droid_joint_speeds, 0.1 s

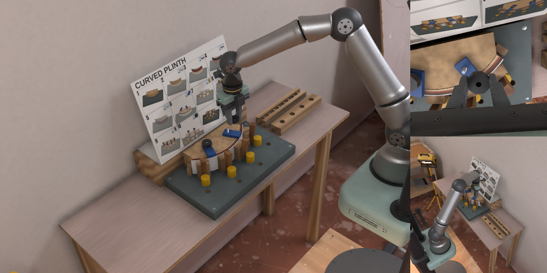R joints -2 33 34 89 -20 65 -133, 539 237 1007, -1 0 -100, -12 -99 1, 32. Torso joints 506. Base. Camera -337 1166 1958, 58 -52 -63, -71 -70 -7

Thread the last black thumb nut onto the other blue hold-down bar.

[-0.13, 0.18, 0.03, -0.22, -0.10, 0.07, -0.12, 1.00, 0.000, 0.000, 0.000, 0.00]
